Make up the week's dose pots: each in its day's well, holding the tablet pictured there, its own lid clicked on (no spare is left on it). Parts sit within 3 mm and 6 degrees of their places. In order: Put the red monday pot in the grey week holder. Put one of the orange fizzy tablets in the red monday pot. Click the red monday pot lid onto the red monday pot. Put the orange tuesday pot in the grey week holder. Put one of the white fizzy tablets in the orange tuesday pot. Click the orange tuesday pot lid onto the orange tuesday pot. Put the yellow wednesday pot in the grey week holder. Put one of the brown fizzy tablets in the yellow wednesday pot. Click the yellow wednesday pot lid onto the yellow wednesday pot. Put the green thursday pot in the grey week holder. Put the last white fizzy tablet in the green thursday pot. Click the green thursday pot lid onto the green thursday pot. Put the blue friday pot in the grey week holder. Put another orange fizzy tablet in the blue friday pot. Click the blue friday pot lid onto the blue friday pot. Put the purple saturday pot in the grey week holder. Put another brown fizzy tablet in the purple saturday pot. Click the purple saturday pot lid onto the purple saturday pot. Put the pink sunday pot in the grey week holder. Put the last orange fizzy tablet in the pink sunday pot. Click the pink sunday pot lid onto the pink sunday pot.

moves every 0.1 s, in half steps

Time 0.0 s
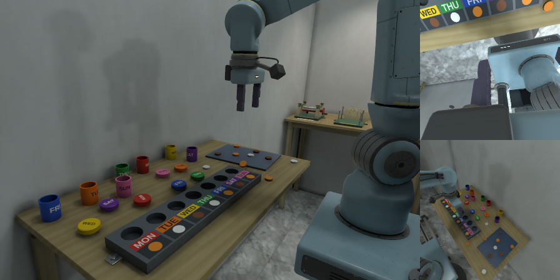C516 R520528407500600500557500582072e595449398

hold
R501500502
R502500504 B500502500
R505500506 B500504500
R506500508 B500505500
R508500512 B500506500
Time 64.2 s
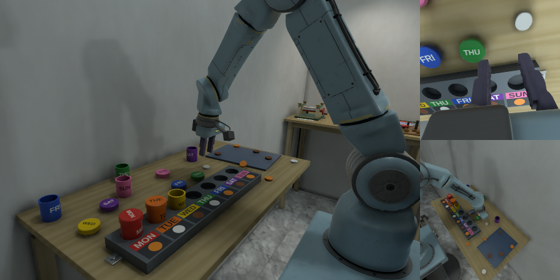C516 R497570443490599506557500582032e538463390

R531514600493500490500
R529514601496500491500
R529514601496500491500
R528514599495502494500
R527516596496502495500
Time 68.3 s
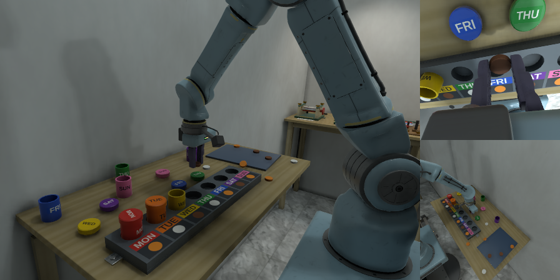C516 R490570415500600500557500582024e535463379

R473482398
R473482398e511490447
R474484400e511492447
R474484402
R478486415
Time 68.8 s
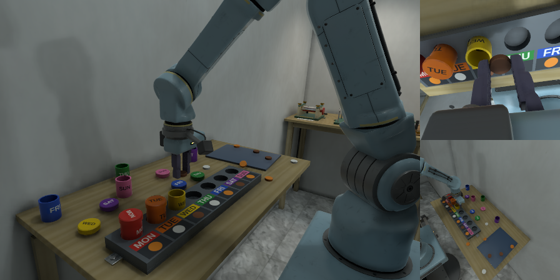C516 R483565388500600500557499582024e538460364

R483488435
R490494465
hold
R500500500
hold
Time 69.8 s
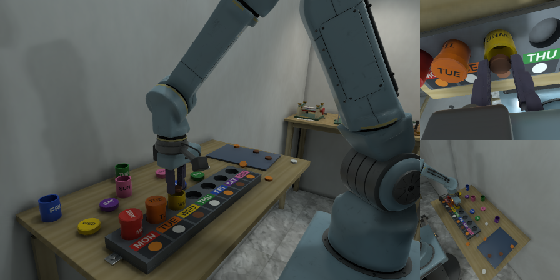C516 R481571381500600500557500582024e535462361

R500512500
hold
hold
R501498502497500499500
R497492512491500491500
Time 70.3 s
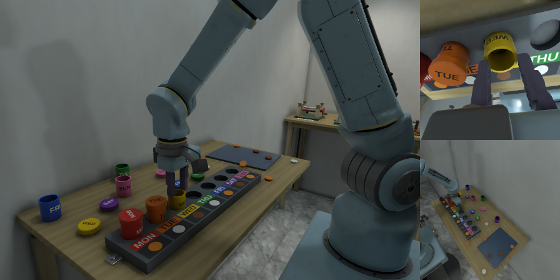C516 R481572382502600498557500582032e534463361

R495484522485500478500
R495480527483500473500
R496480524482500475500
R497488517489500485500
hold
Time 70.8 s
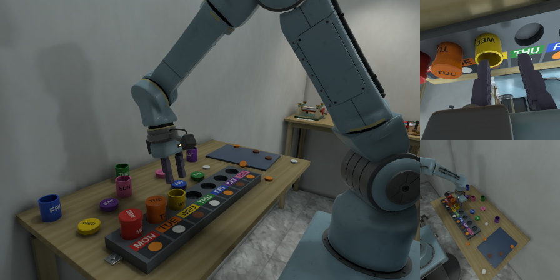C516 R480567388520597486557500582032e527467368

hold
hold
hold
hold
R508504494507500510522
R517508490515500522500
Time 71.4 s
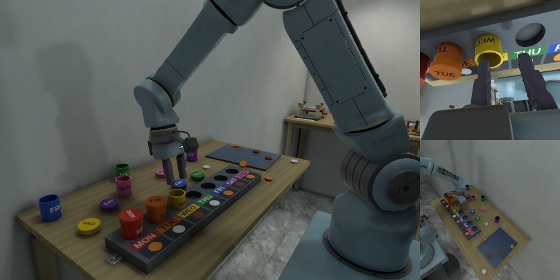C516 R481568387515598489557500582035e528466368

R521508488520500528500
R518514492518500525500
R510538493511500515500
R504560498
R498558501
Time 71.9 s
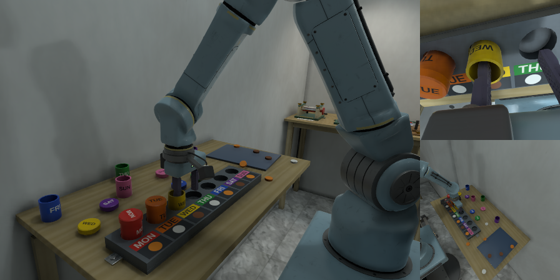C516 R484578385500600500557500582054e532464364

R501538502
R497516503
R494504507
R495494504
R498482501
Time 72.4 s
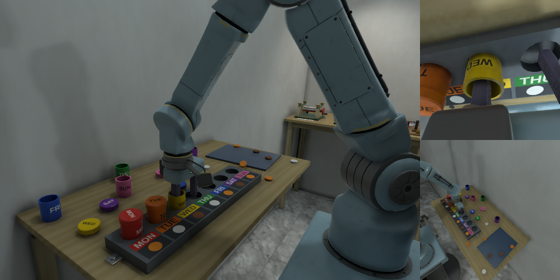C516 R483581386500600500557500582054e528466365

R501456497
R501436497499500498500e541474490
R495448503492500488500e515490500
R485472507485500478500e479512512
R483486510481500473500
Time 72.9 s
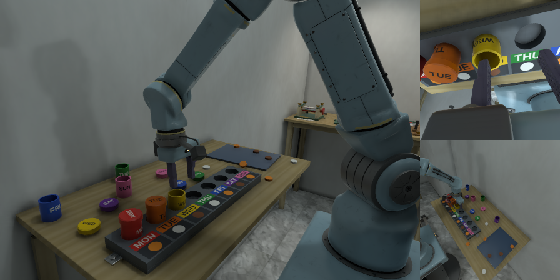C516 R481569387511599493557500582054e532464365

R484488508482500475500
R489494505489500485500
hold
hold
hold
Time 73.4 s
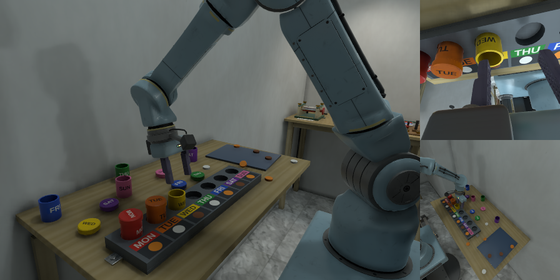C516 R480568387520597486557500582054e527467368

hold
hold
R475498485501500502497
R450498468504500505500
R427502452506500508500
R413506445508500512500
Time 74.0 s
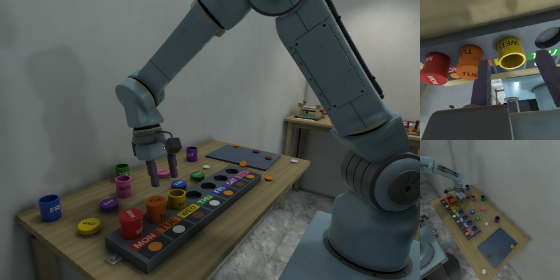C516 R470567381517598488557500582051e523470364

R408516443509500515500
R410524444510500517500
R410526444509500515500
R412526444509500514500
R425522451508500512500
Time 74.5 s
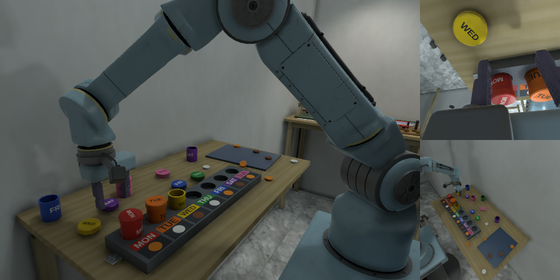C516 R445573366504600498557500582051e512481354

R441516463506500508500
R467510482
hold
R500498500
hold
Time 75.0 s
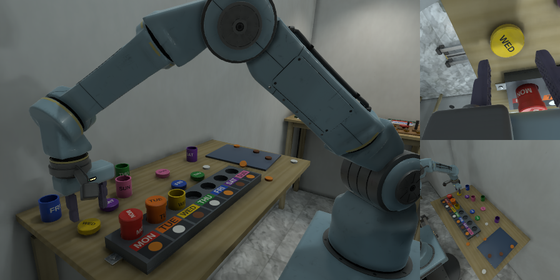C516 R437575361500600500557500582051e508486350

R500504500
R497518503e491512495
R492534506e485520496
R494536505e484520499
R499530503
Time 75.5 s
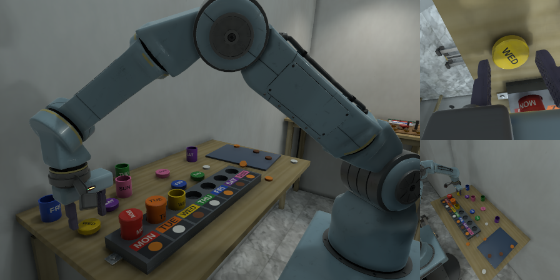C516 R436581362500600500557500582051e505490350

R503522503
R502512504
R502504504
hold
hold
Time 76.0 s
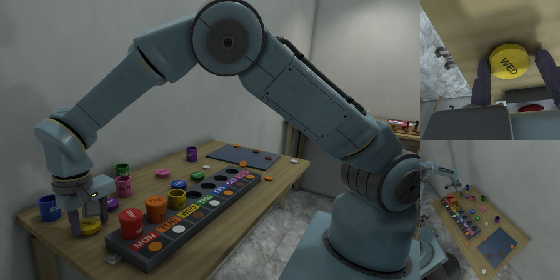C516 R436584363500600500557500582051e504491350

R500500500500500500487
hold
hold
hold
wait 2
R500500500500500500490
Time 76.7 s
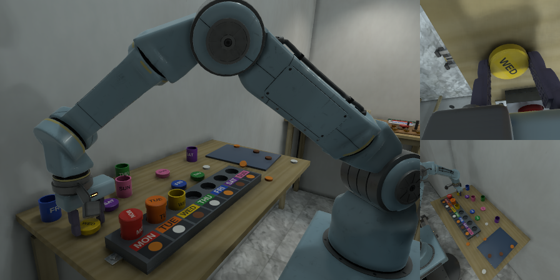C516 R436584363500600500557500582042e504491350

hold
hold
hold
hold
hold
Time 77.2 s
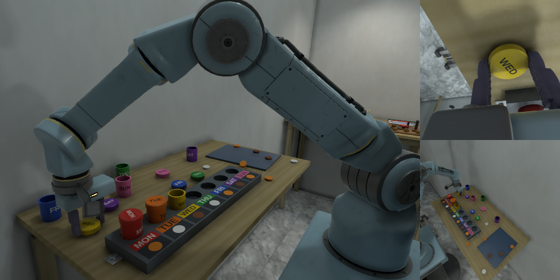C516 R436584363500600500557500582041e504491350

R508476503
R519454507
R541442516
R560446525
R573446528
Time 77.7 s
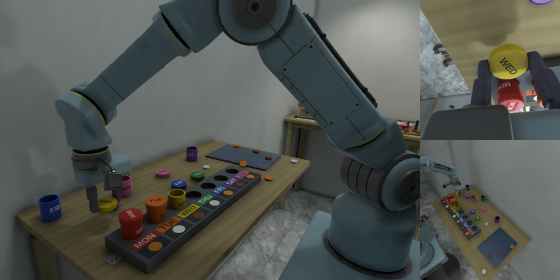C516 R447572367500600500557500582041e513480352

R575450529
R579460532
R582470535
R585482536
R584490534
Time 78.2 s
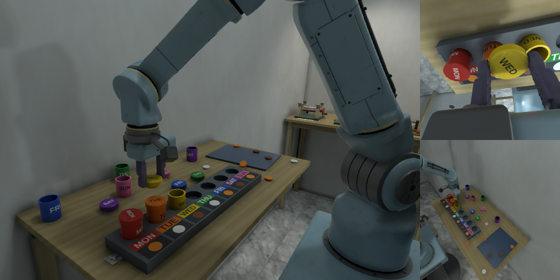C516 R469564376500600500557500582041e531465357

R573492528
R557494522
R530506513
R509514505
hold
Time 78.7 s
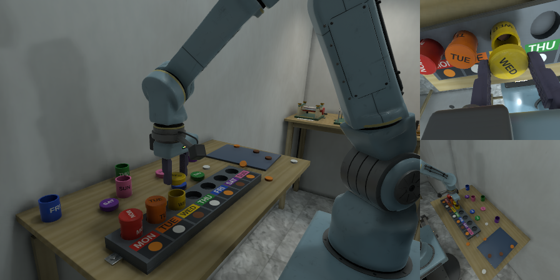C516 R480564380500600500557500582041e538460361

R500502500
hold
hold
R502518499
R502536499
R500536500
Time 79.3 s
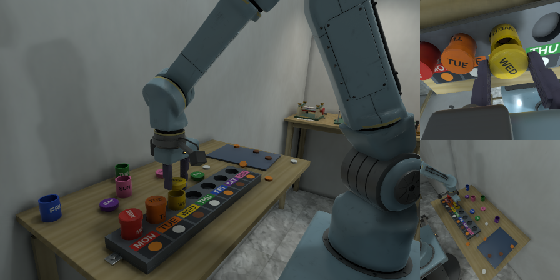C516 R480568380500600500557500582041e536462360

R500526500
R500528500
R500530500
R500524500
R500520500
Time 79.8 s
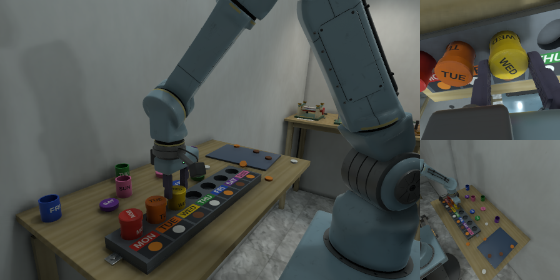C516 R480573380500600501557499582041e533463360

R502502499
R502486499e512494497
R500482500
hold
R500498500
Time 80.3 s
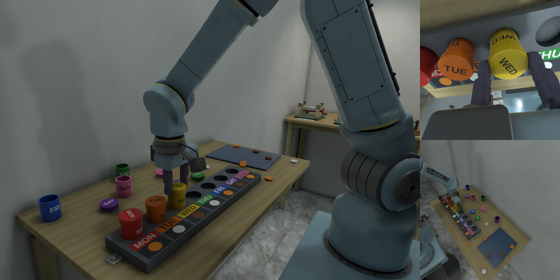C516 R480570380500600500557500582041e534463359

hold
hold
R499504498
R498510496
R498510496
R499508498500500500510
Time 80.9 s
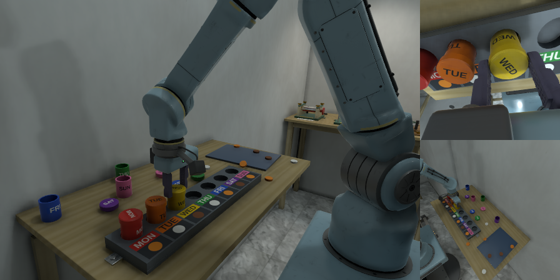C516 R480572379500600501557499582041e533463359

R499504498498500501508
hold
hold
hold
R499494498
R496488500
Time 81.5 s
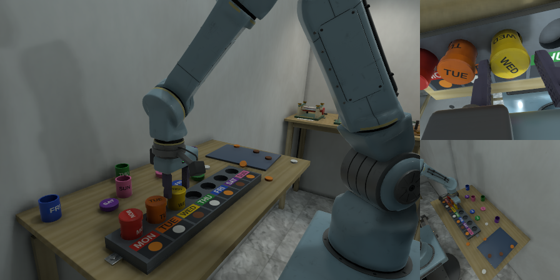C516 R479572379500600500557500582050e533463359

R485476511
R471470527503500501497
R448480550504500505497
R430496568505500506500
R422504578505500506500
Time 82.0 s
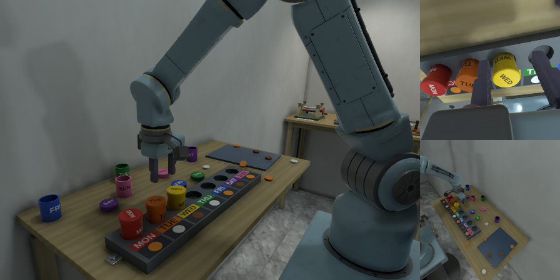C516 R469567389497600502557500582047e529466363

R423504575504500509500
R423504575505500511500
R423504575507500510500
R423502575507500510500
R423502575506500508500
